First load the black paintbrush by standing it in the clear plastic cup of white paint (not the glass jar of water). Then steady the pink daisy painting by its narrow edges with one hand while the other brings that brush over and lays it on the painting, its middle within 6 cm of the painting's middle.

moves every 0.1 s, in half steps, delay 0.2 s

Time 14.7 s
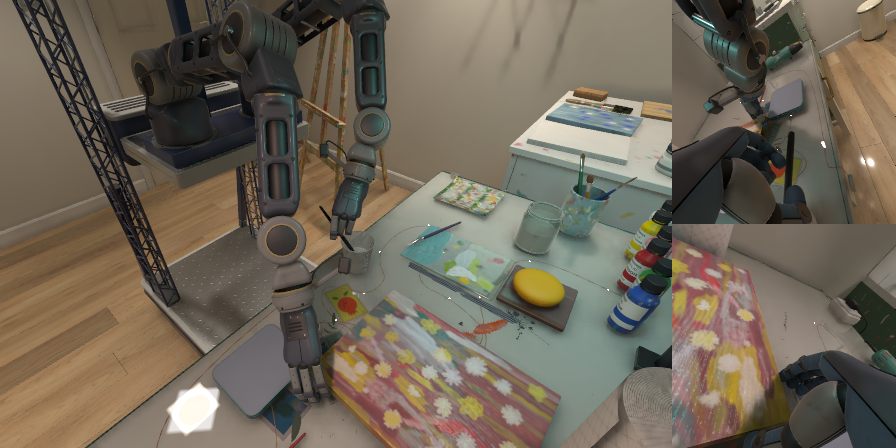C537 R495626321524597501502500400060t513504604i518574605m503579605r490579602e468523402 L500607385478597504518500598014t514479591i514441592m505464562r492466556e508502463

hold
Rt500502500i500499500 L499498503498500501500t501496500i501505500
Ri500499500 L502496503e500500500
Li501505500
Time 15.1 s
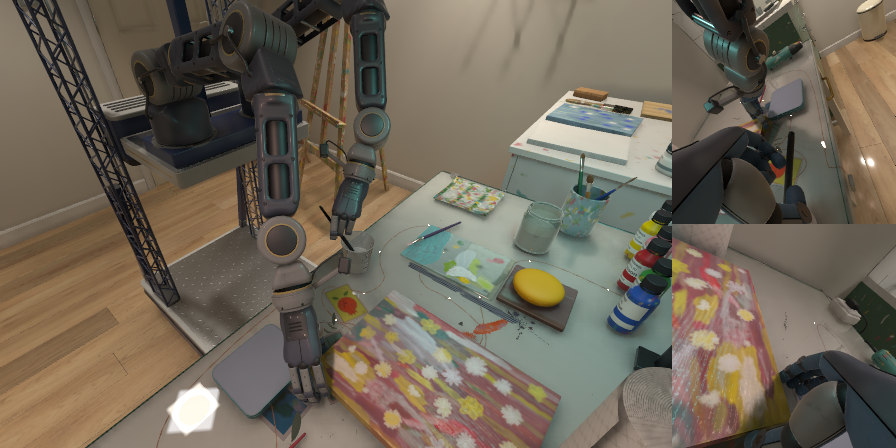C537 R495626321524597501502500400058t513505604i518573605m503579605r490579602e468523402 L500607385478597504518500598014t514479591i514441592m505464562r492466556e508502463

Ri500499500 L499496503t500498500i500505500
Lt500498500i500505500
Ri500499500 Li501505500
Lt500498500i501505500
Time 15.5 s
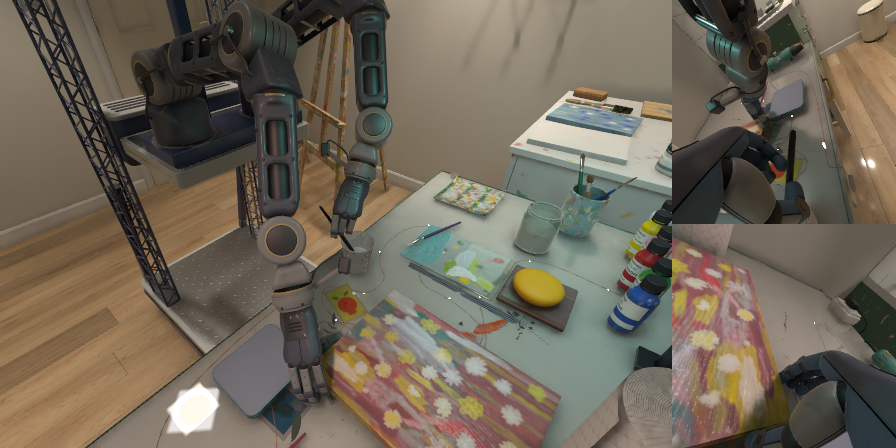C537 R495626321524597501502500400058t513505604i518572605m503579605r490579602e468523402 L500607386478597504518500598006t515475591i515448592m505464562r492466556e508502463

Lt500497500i501505500
Lt500497500i500505500
Lt500496500i500505500
Lt500500499i500501500
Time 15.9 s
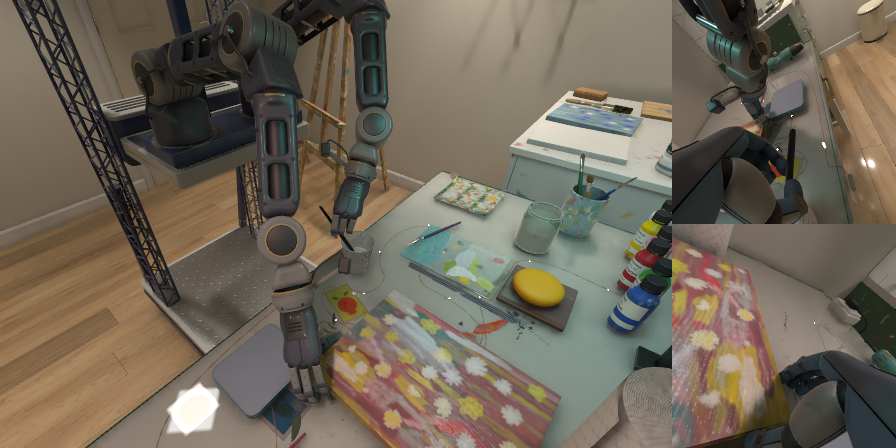C537 R495626321524597501502500400058t513505604i518572605m503579605r490579602e468523402 L500607386478597504518500598001t515472591i516454592m505464562r492466556e508502463

Lt500498498i500502498m500500499r500500499
L498500501t501496497i501504496m500500497r500500497
Li501504497
Lt501495498i501505497m500500497
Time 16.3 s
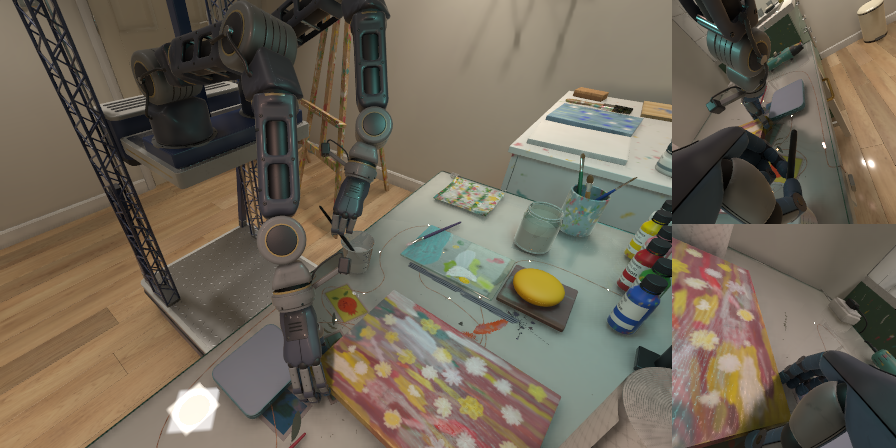C537 R495626321524597501502500400058t513505604i518572605m503579605r490579602e468523402 L500607386478597504518500598000t515472590i516455592m506464562r492466555e508502463

Li501505498m500500497r500500498
Lr500500498
Lt500495498m500500497r500500498
hold
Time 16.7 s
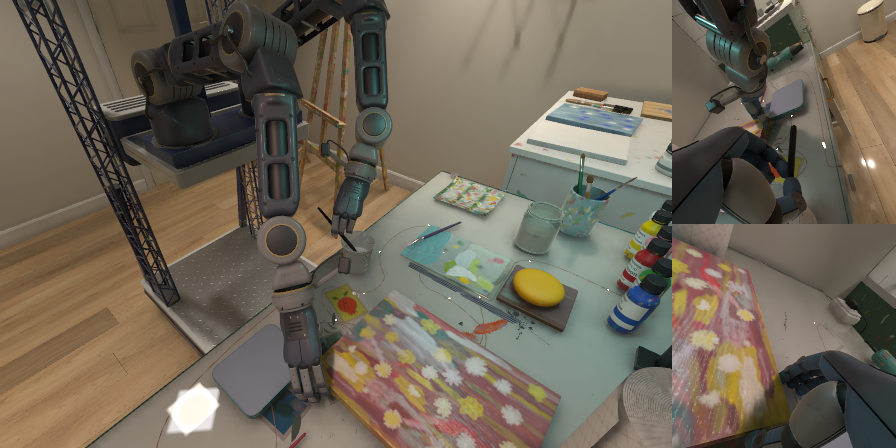C537 R495626321524597501502500400058t513505604i518572605m503579605r490579602e468523402 L500607386478597504518500598000t515471590i516456591m506464558r492466552e508502463

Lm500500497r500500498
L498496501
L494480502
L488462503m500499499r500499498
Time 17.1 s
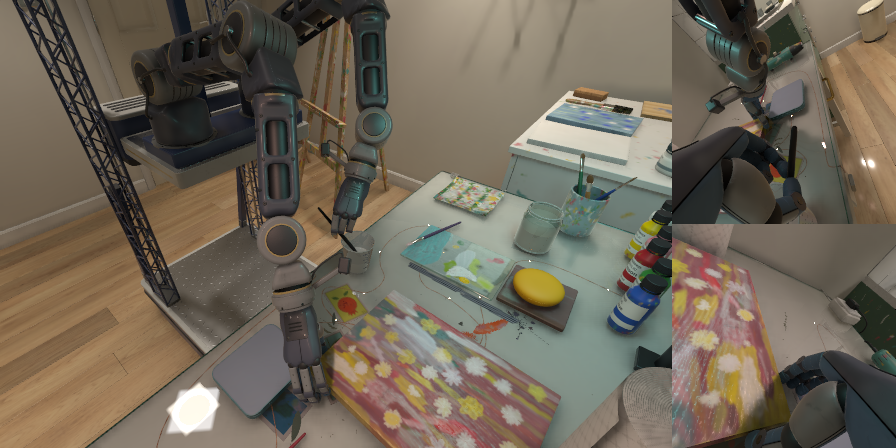C537 R495626321524597501502500400058t513505604i518572605m503579605r490579602e468523402 L500607386478597504518500598000t515471590i516456592m506464555r492466550e508502463

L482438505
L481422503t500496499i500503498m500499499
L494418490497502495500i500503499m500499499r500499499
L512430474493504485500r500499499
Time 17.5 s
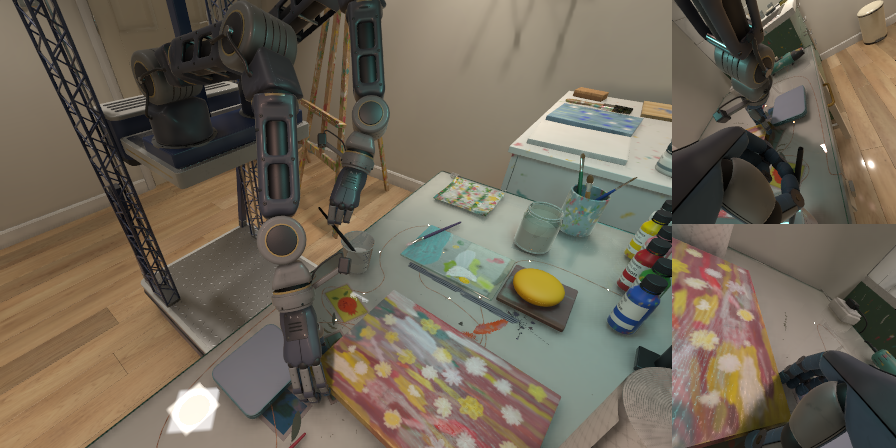C537 R495626321524597501502500400058t513505604i518572605m503579605r490579602e468523402 L498597386478597504518501598000t515468589i517459590m506463553r492465548e502492465

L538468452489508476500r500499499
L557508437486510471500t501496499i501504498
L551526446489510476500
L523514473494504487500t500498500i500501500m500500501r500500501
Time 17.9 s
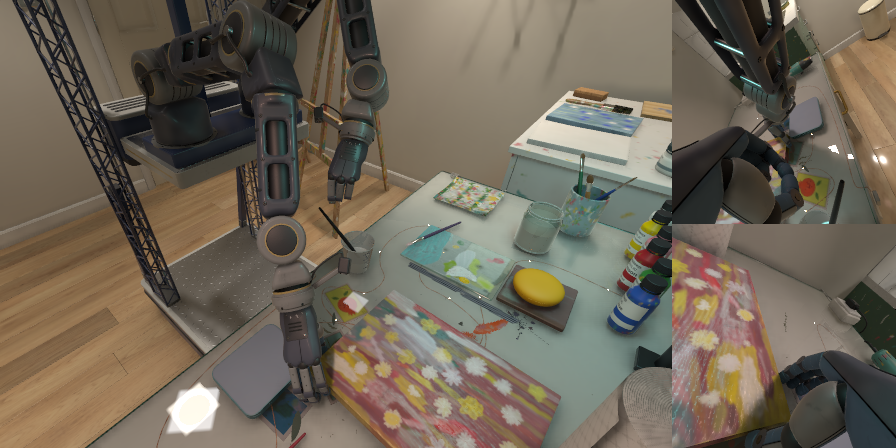C537 R495626321524597501502500400057t513505604i518572605m503579605r490579602e468523402 L503587379490599499522504597000t515468589i516459591m506462552r492464547e499491463

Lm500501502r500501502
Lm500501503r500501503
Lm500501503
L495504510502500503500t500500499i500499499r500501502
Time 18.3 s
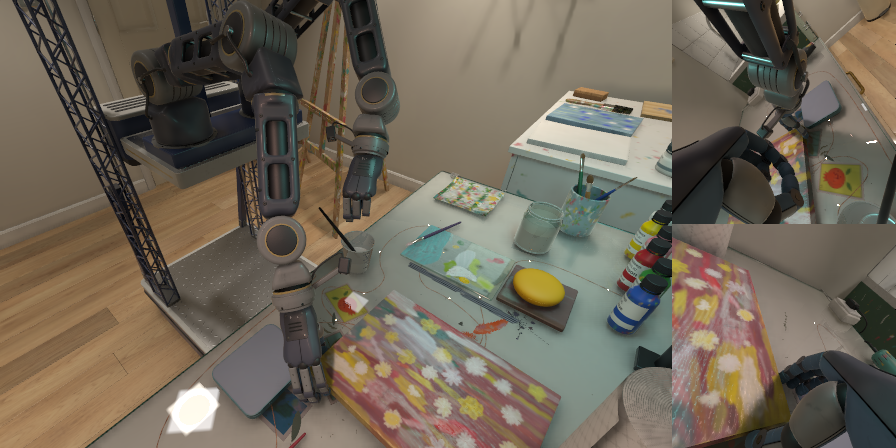C537 R495626321524597501502500400057t513505604i518572605m503579605r490579602e468523402 L508590373498600495526505597000t514468590i516459591m506463554r492465548e500494460

L490512521505500508500t500506500i499491500m500500502r500501504
L484522534507498515500t500510501i498485500m500500506r500501505
L478530543510498520500t500511502i498485501r500500505
L478532543510498520500r500500503
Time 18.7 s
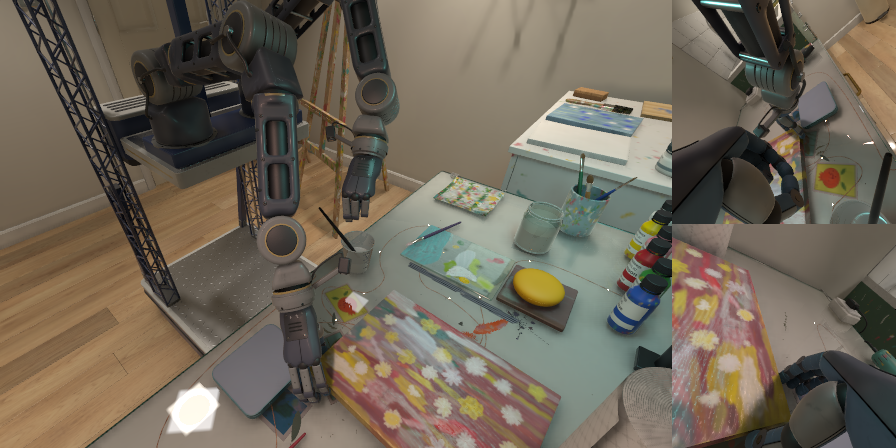C537 R495626321524597501502500400057t513505604i518572605m503579605r490579602e468523402 L507592376494600497525504597000t514470590i516454591m506463557r492466552e501495462

L480530539508498516500t500504500m499500502
L482526528506500513500
L487526518504500507500m500500501
L489524509502500503500
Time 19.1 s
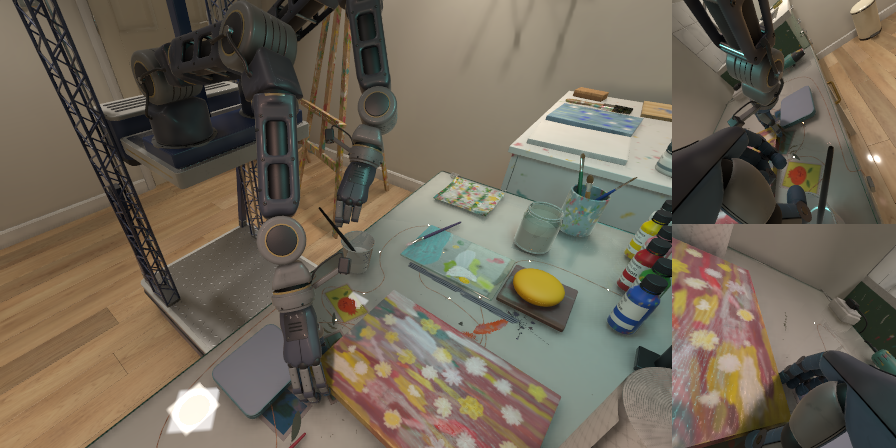C537 R495626321524597501502500400057t513505604i518572605m503579605r490579602e468523402 L502599384481598504523501597014t514479591i514442592m505463562r492466555e505497464

L493524507
L493522504
L495522503
L497512502
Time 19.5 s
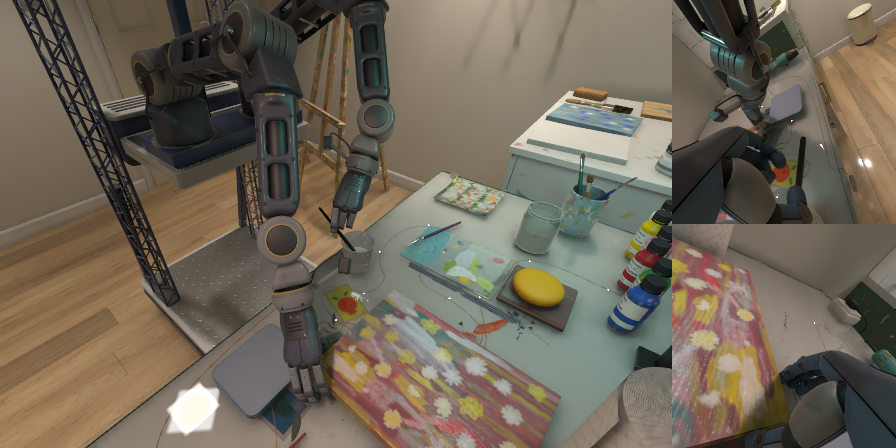C537 R495626321524597501502500400057t513505604i518572605m503579605r490579602e468523402 L500604386478598505523500597015t514480591i514441592m505463563r492466555e508501463

hold
L498498501
hold
Lt500496500i500504500
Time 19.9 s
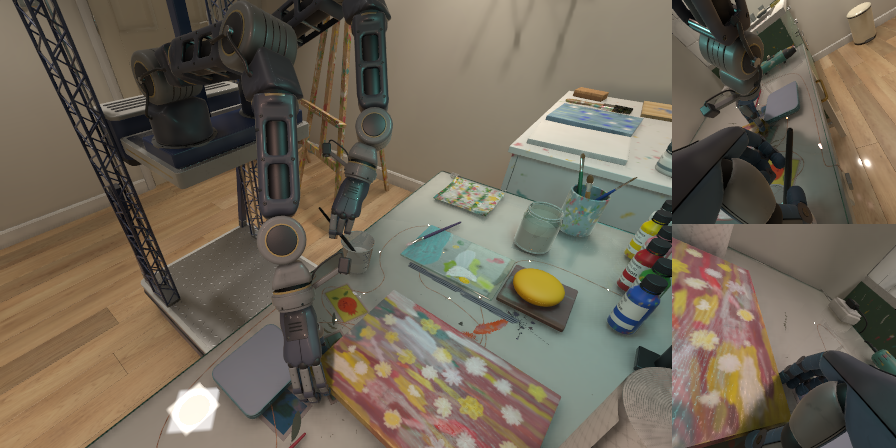C537 R495626321524597501502500400057t513505604i518572605m503579605r490579602e468523402 L500607386479598505523500597015t514480591i514441592m505463563r492466555e508502463

Lt501495500i501505500
L499500498i501506500
Lt500497500i501506500
Li501506500
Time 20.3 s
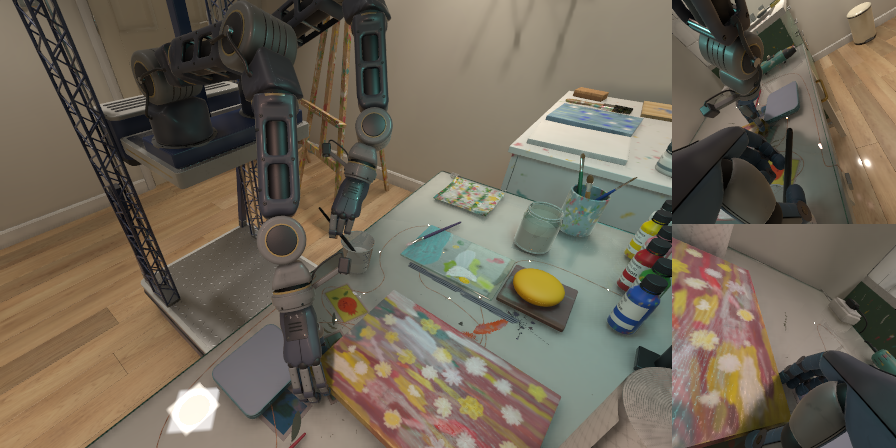C537 R495626321524597501502500400057t513505604i518572605m503579605r490579602e468523402 L500607386479598505523500597009t515476591i515445592m505463563r492466555e508502463

Li501506500
Lt500498500i501506500
Lt500497499i500506499
Lt500497499i500505499
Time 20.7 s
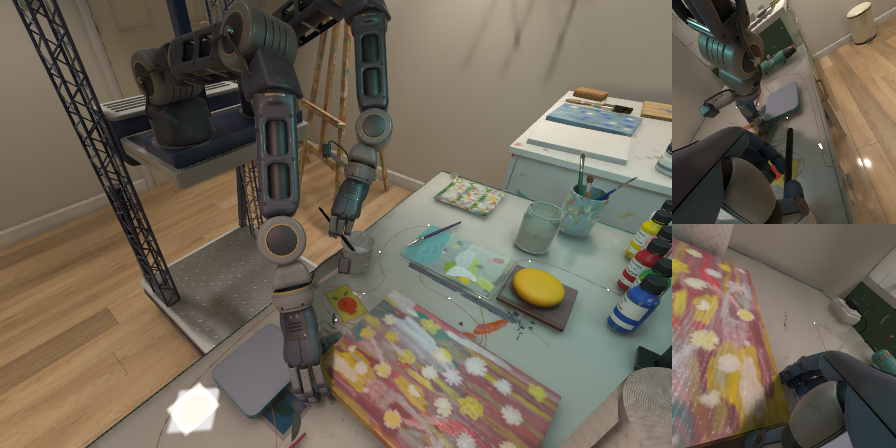C537 R495626321524597501502500400057t513505604i518572605m503579605r490579602e468523402 L500607386479598505523500597004t515474591i516451592m505463563r492466555e508503463

Lt500496499
Lt500499499m500500499
Lt501497498i501504497m500500497r500500498
Lt501496498
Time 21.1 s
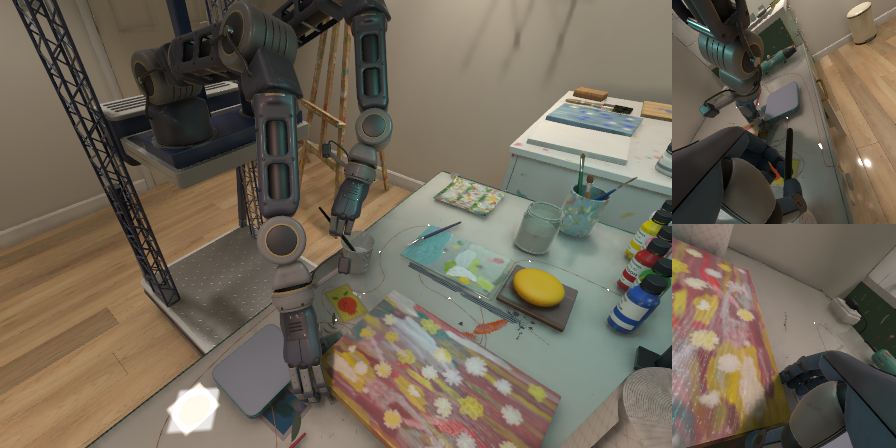C537 R495626321524597501502500400057t513505604i518572605m503579605r490579602e468523402 L500607386479598505523500597000t514472591i516456592m506463563r492466555e508503463

Lt501494498i501505497m500500497r500500497
Lm500500497
Lr500500498
Lt500496498m500500497r500500498
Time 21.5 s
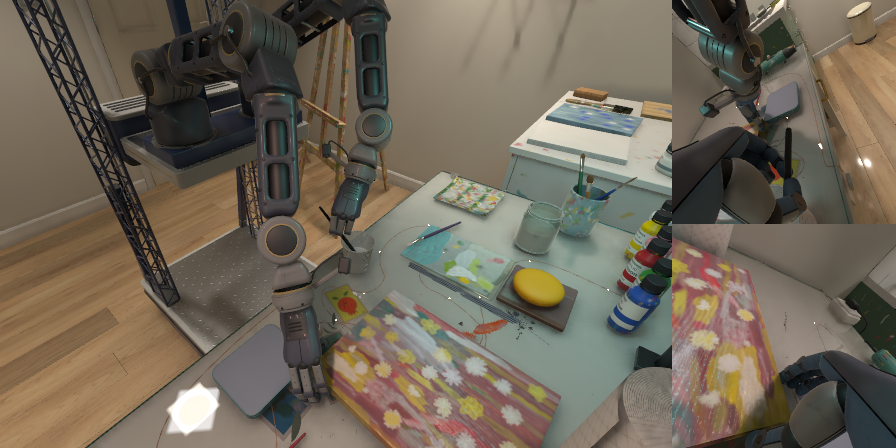C537 R495626321524597501502500400057t513505604i518572605m503579605r490579602e468523402 L500607386479598505523500597000t515471590i516456591m506463559r492466553e508503463

Li501505497r500500498
hold
Lm500500498r500500498
L495484503
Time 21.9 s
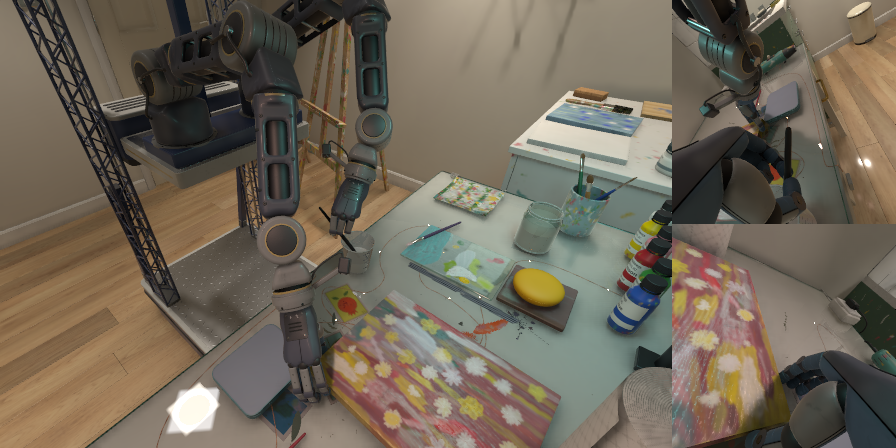C537 R495626321524597501502500400057t513505604i518572605m503579605r490579602e468523402 L500607386479598505523500597000t515471590i516457591m506463556r492466551e508503463

L490466504
L483442504m500499498r500499498
L481424503
L488418493497502495500
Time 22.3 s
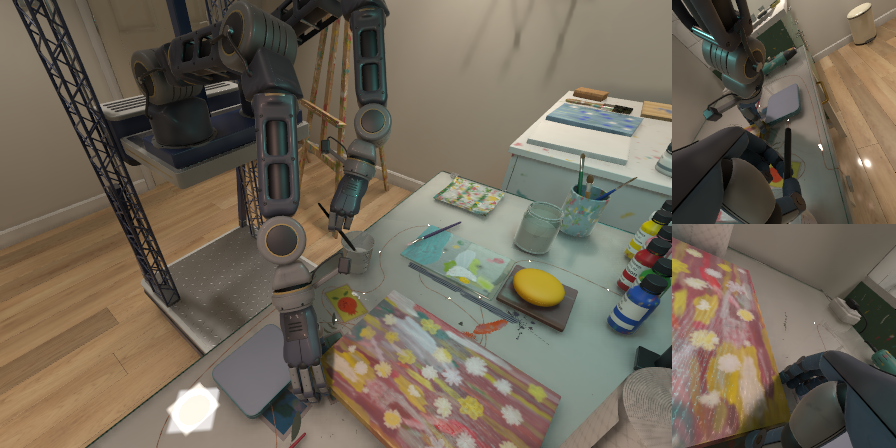C537 R495626321524597501502500400057t513505604i518572605m503579605r490579602e468523402 L499603386479598505523500597000t514471590i516457591m506463554r492466549e506497464

L507424477494504487500
L534460457490506480500r500499499
L558502439486508474500
L564532429485508469500
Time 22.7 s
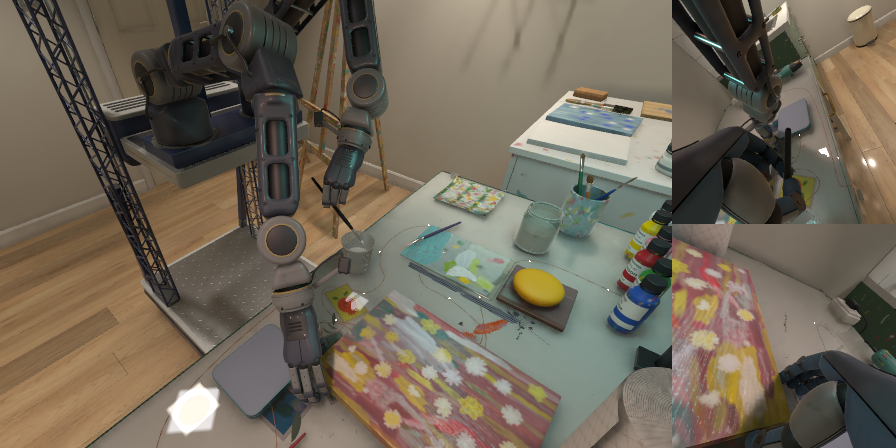C537 R495626321524597501502500400057t513505604i518572605m503579605r490579602e468523402 L499587383485599502525502597000t514471590i516457591m506462553r492465547e499489465

L558540423483510466500
L551546420483510466500
L547552420481508467500
L541554419481508467500
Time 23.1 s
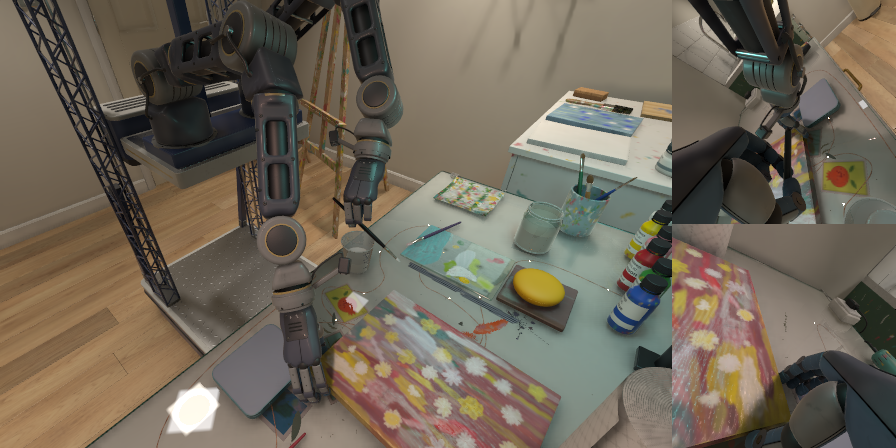C537 R495626321524597501502500400057t513505604i518572605m503579605r490579602e468523402 L512594367507599491533506594000t514471590i516457591m506462553r492464547e502502456

L538556419483510466500
L534556416484510468500
L535556418482510469500
L534554424483508470500
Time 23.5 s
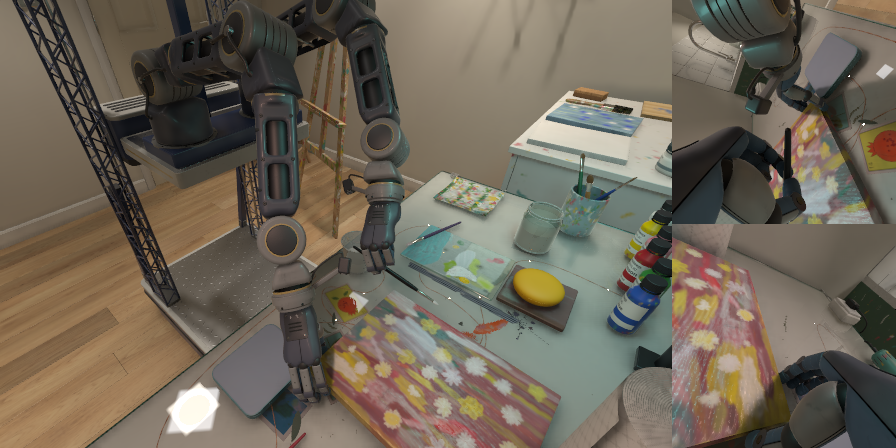C537 R495626321524597501502500400057t513505604i518572605m503579605r490579602e468523402 L522606348530593478541508591000t514471590i516457591m506462553r492464547e503521445

L532548432484508472500
L523536447488506477500
L518524465490504485500
L507512481495502492500
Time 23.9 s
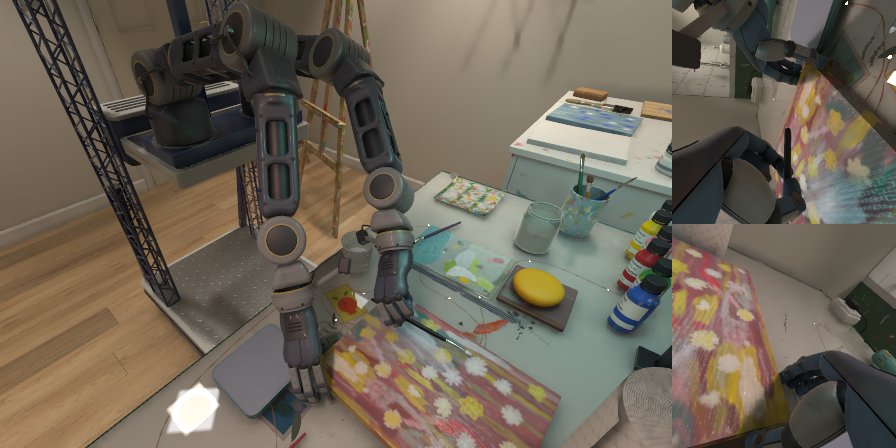C537 R495626321524597501502500400057t513505604i518572605m503579605r490579602e468523402 L530616332546582466549509587000t514471590i516457591m506462553r492464547e500544438

L501504494
hold
hold
hold
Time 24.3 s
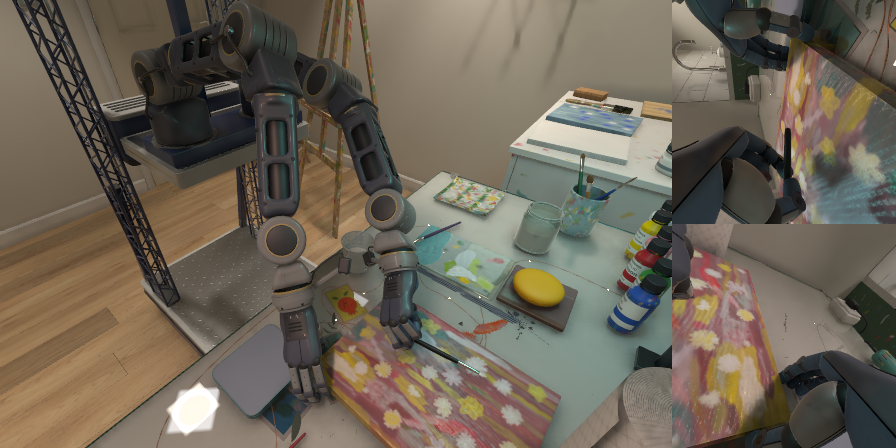C537 R495626321524597501502500400057t513505604i518572605m503579605r490579602e468523402 L532619328550578463550508586000t514471590i516457591m506462553r492464547e498549436

hold
L501496502
L501494502
hold
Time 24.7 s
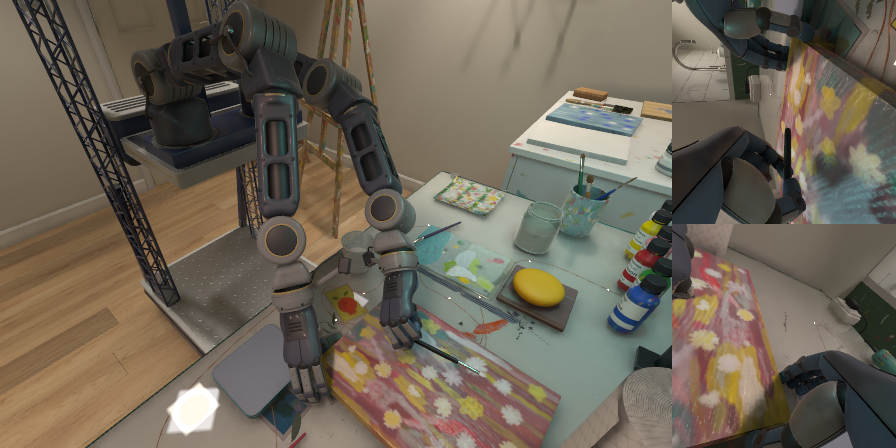C537 R495626321524597501502500400057t513505604i518572605m503579605r490579602e468523402 L532619328550578463550509586000t514471590i516457591m506462553r492464547e498549436

hold
hold
L498508501498500497500
L499520503497500495500
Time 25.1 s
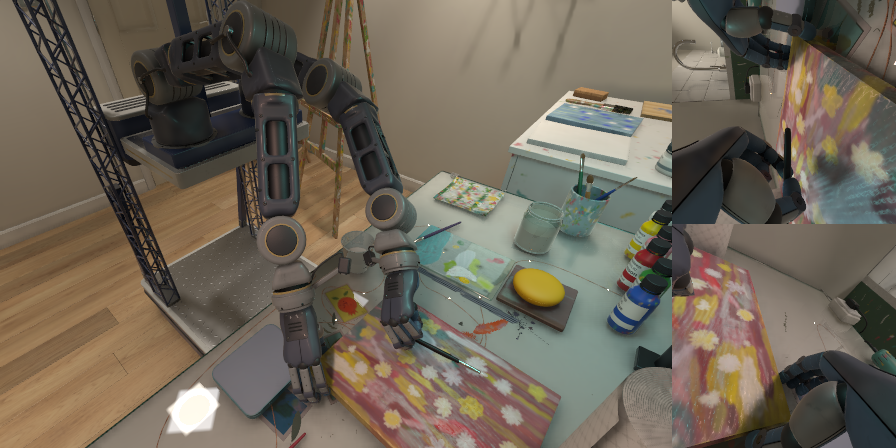C537 R495626321524597501502500400057t513505604i518572605m503579605r490579602e468523402 L532619328550578463550509586000t514471590i516457591m506462553r492464547e498549436

L499522503
L499516503499500498500
L498512501
L499512503499500498500
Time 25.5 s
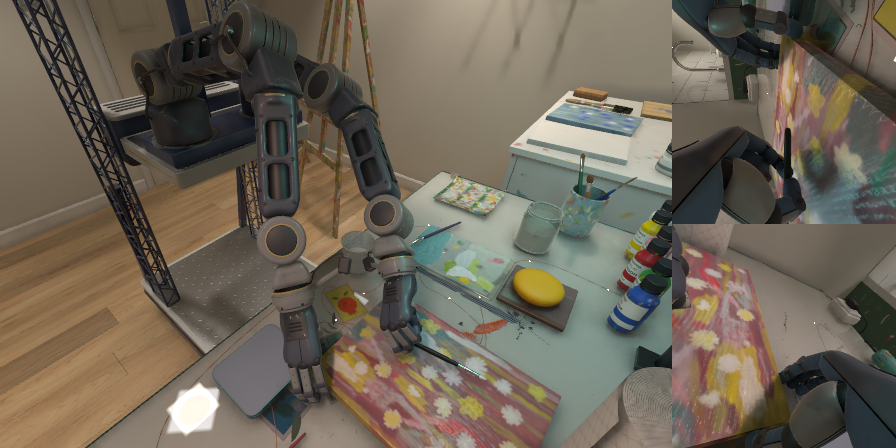C537 R495626321524597501502500400057t513505604i518572605m503579605r490579602e468523402 L532622328552577462550509586000t514471590i516457591m506462553r492464547e498553437

hold
hold
L498498501
hold
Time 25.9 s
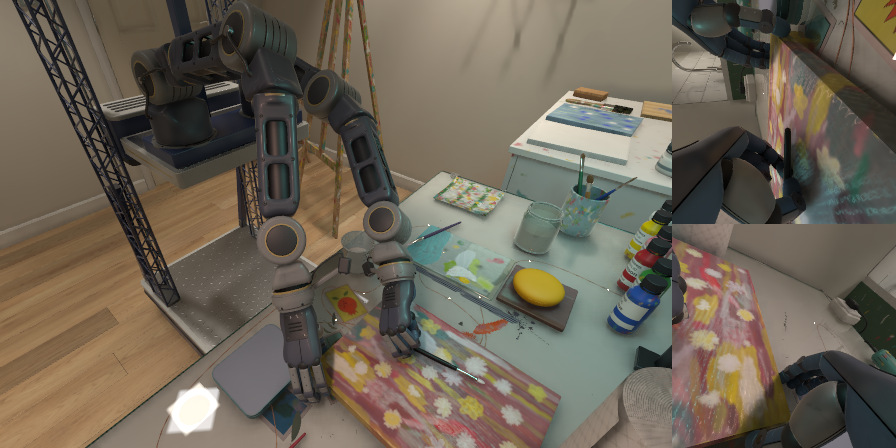C537 R495626321524597501502500400057t513505604i518572605m503579605r490579602e468523402 L532625328552576462550509586000t514471590i516457591m506462553r492464547e498555437

hold
Lt501497499i501504498
Lt500499500i500501500
Lt500501500i500499500
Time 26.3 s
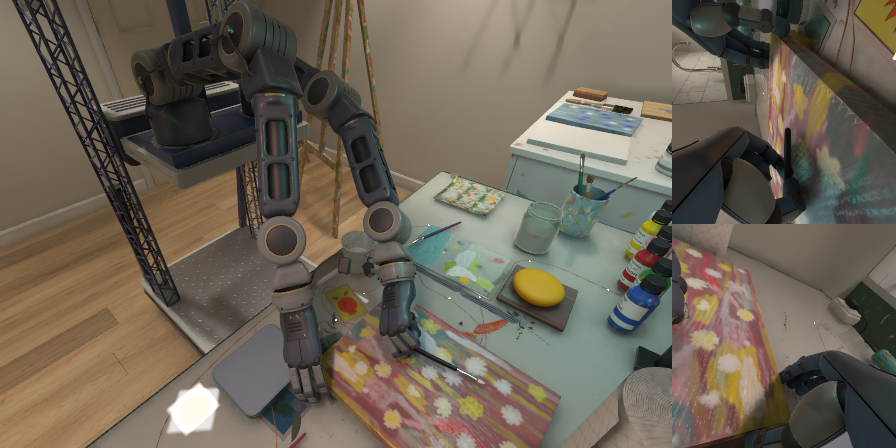C537 R495626321524597501502500400057t513505604i518572605m503579605r490579602e468523402 L532625328552576462550509586000t514471590i516457591m506462553r492464547e498555437

Lt500503500i500497500
Lt500505500i500495499
Lt499508499i498487499m500501504r500501504
Lt499505500i498490500m500500505r500502505
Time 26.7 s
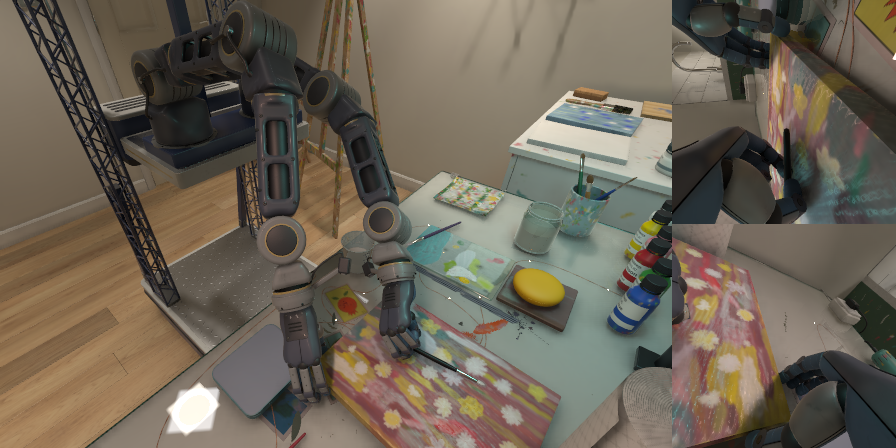C537 R495626321524597501502500400057t513505604i518572605m503579605r490579602e468523402 L532625328552576462550509586002t514473590i516454592m506462553r492464547e498555437

Lt500501500m500500505r500502507
Lm499500505
Lm499501504r500500504
L499496503m500501504
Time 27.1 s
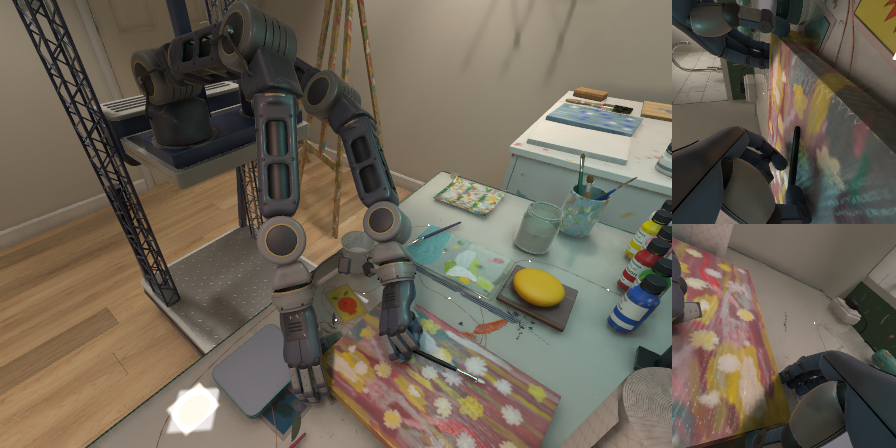C537 R495626321524597501502500400057t513505604i518572605m503579605r490579602e468523402 L532625328552576462550509586012t514478590i514444591m506463558r492466553e498555437

L499488503
L499478503
L499462503
L499448510
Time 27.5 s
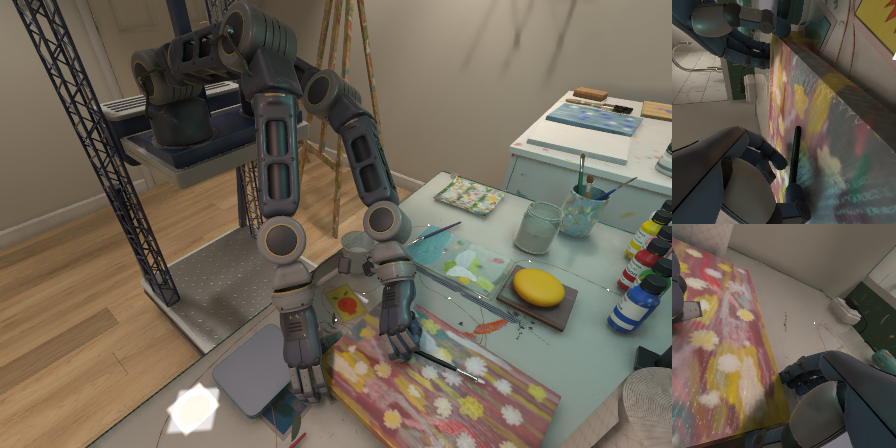C537 R495626321524597501502500400057t513505604i518572605m503579605r490579602e468523402 L532624328552576462550509586011t514477590i514444592m505464562r492466555e498553437

L507434533
L515428557
L516430566
L514438562
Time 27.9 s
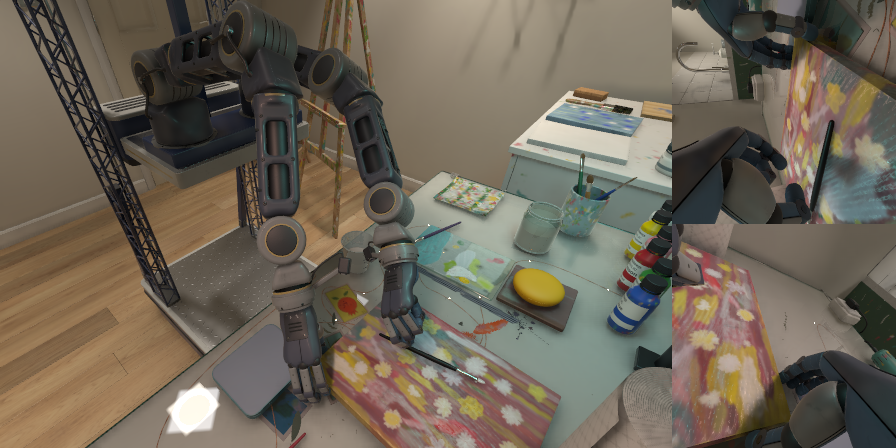C537 R495626321524597501502500400057t513505604i518572605m503579605r490579602e468523402 L534612333553576462550509586011t514477590i514444592m506464562r492466555e506537443

L511454550
Ri500499500 L505468535
L502484518
hold
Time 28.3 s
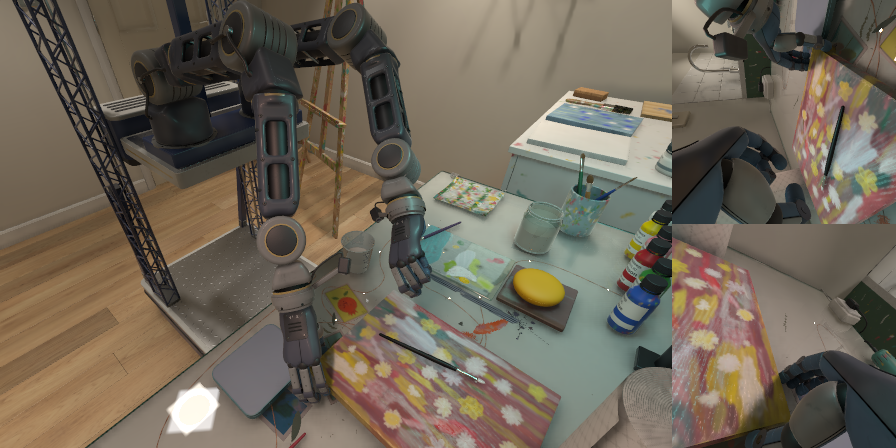C537 R495626321524597501502500400057t513505604i518572605m503579605r490579602e468523402 L536601344552576462550509586011t514477590i514444592m506464562r492466555e512525453

R498498501
hold
hold
hold
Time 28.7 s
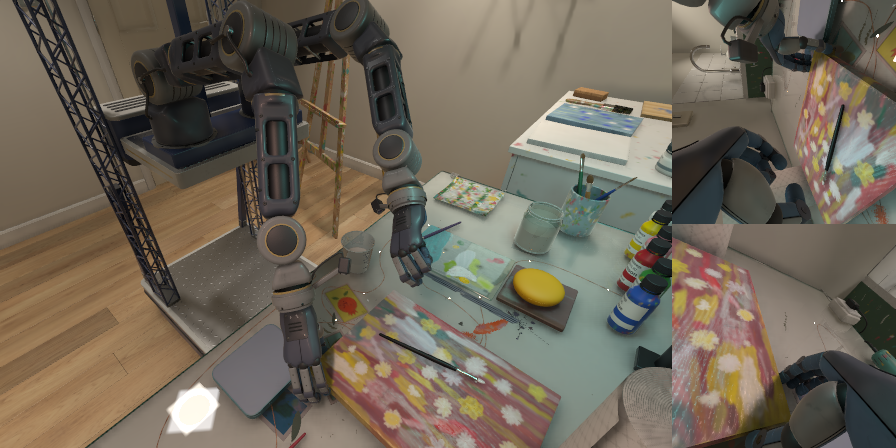C537 R495626321524597501502500400057t513505604i518572605m503579605r490579602e468523402 L537600346552576462550509586011t514477590i514444592m506464562r492466555e512524454

hold
hold
hold
R494496502t500501500 Lt499511501i499488500
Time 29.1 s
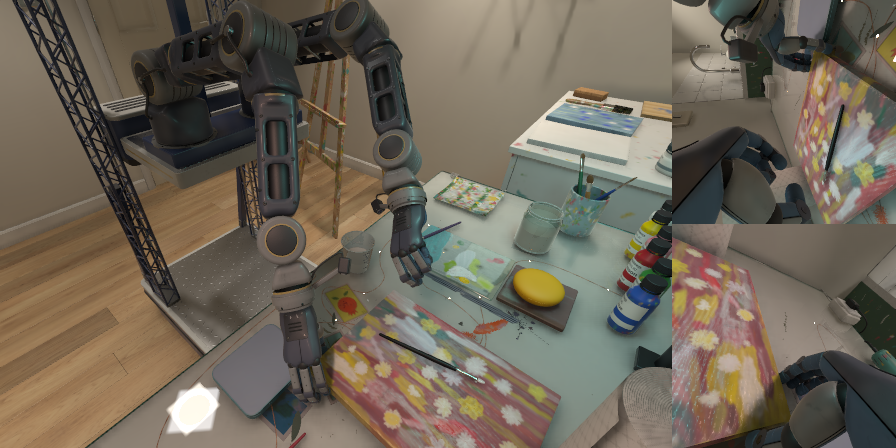C537 R495626321524597501502500400057t513505604i518572605m503579605r490579602e468523402 L537600346552576462550509586011t514477590i514444592m506464562r492466555e512524454

R487492501t500499500i500500501 Lt498513502i498486501
R487482501t500496500i500504500m500502500r500502500
R487472501t500486500i500516500m500511500r500508500 Lt499507501
R481452500t500485499r500508500 Li500498500
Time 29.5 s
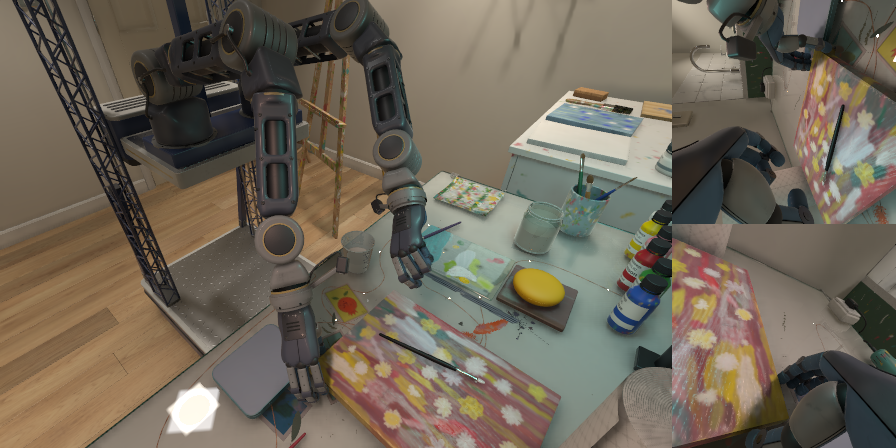C537 R493625321524597501502500400057t513505604i518572605m503579605r490579602e468521403 L536600346552576462550509586026t513487592i513433592m506464562r492466555e512524454

R477436501t500488499i499510499r500506500 Lt500502500
R472430501i499504499r500505500
R469434501r500503500
R474446500i500502499
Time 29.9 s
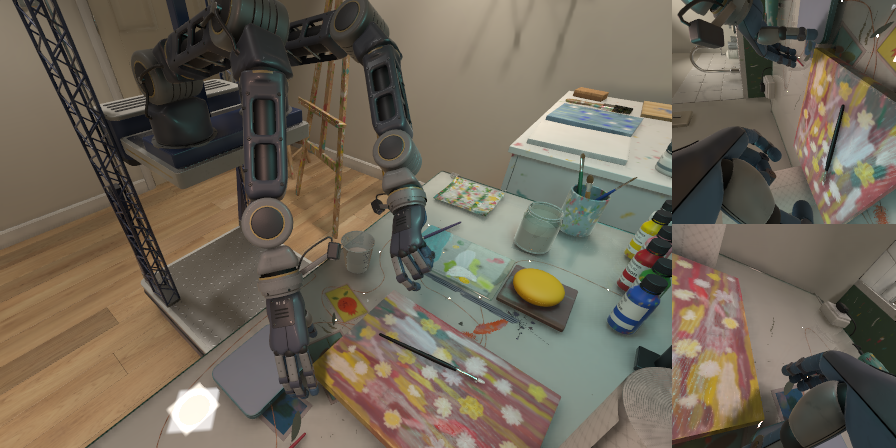C537 R489614321525597501502500400081t512491603i518587605m503589605r489587602e463510403 L536600346552576462550509586032t513492592i513430593m506464562r492466555e512524454

R482462502
R489482502
hold
R498498501
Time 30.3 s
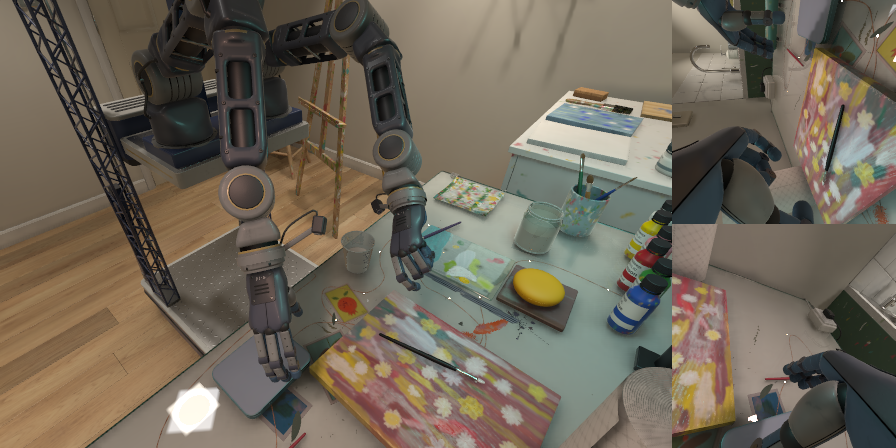C537 R485605321525597501502500400081t512489603i518588604m503590605r489590602e457502403 L537600346552576462550509586033t513492592i513429593m506464562r492466555e512524454

hold
hold
hold
hold
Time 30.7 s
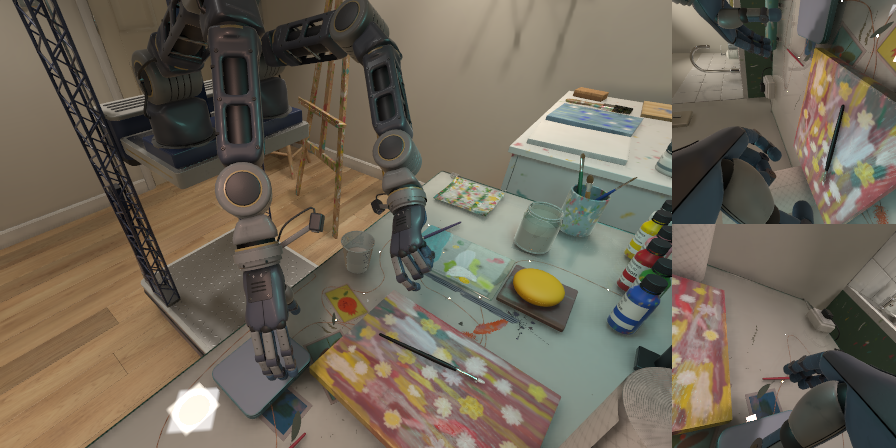C537 R485605321524597501501500400081t512489603i518589604m503590605r489590602e457502403 L536600346552576462550509586033t513492592i513429593m506464562r492466555e512524454

hold
hold
hold
hold
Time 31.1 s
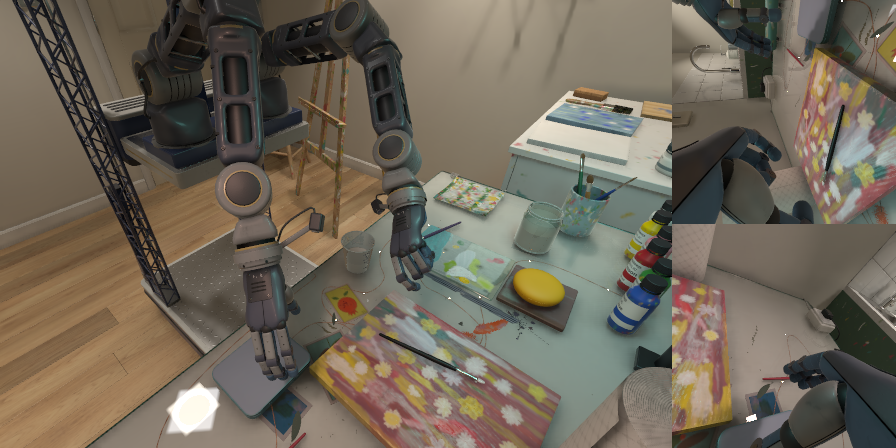C537 R485605321525597501502500400081t512489603i518589604m503590605r489590602e457502403 L536600346552576462550509586033t513492592i513429593m506464562r492466555e512524454

hold
hold
hold
hold
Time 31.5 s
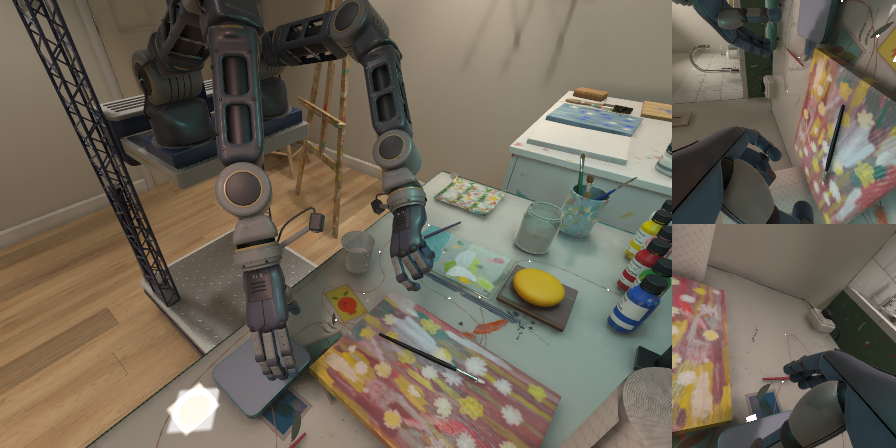C537 R485605321524597501502500400081t512489603i518589604m503590605r489590602e457502403 L536600346552576462550509586033t513492592i513429593m506464562r492466555e512524454

hold
hold
hold
hold
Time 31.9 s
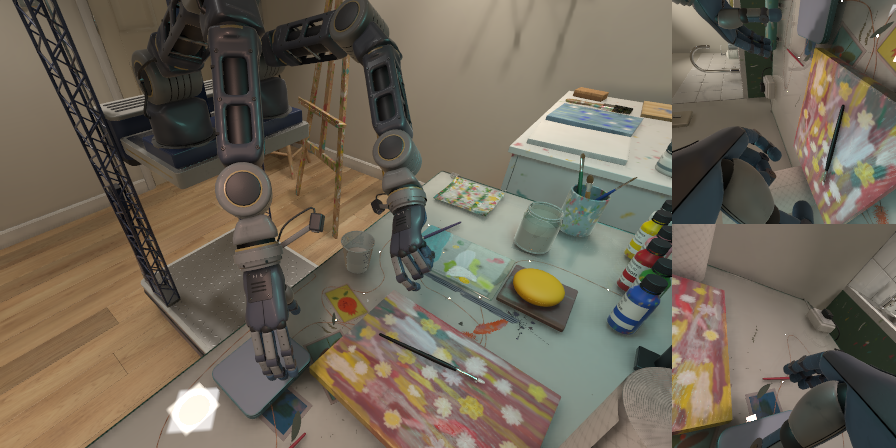C537 R485605321524597501502500400081t512489603i518589604m503590605r489590602e457502403 L536600346552576462550509586033t513492592i513429593m506464562r492466555e512524454

hold
hold
hold
hold
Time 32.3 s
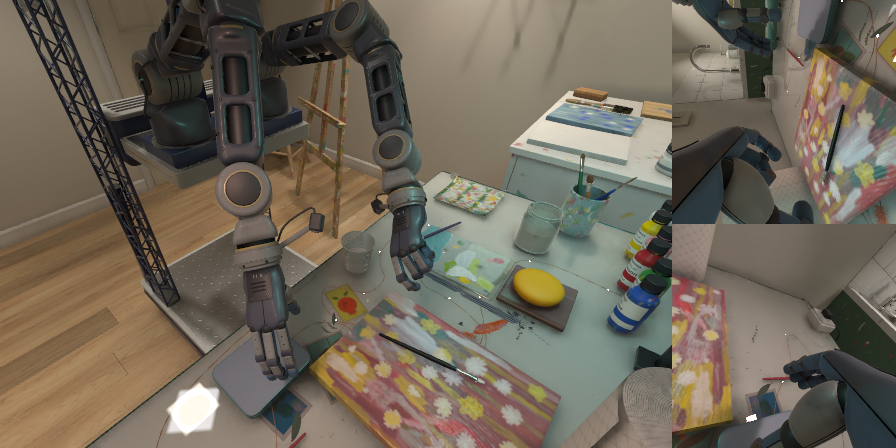C537 R485605321524597501502500400081t512489603i518589604m503590605r489590602e457502403 L536600346552576462550509586033t513492592i513429593m506464562r492466555e512524454

done
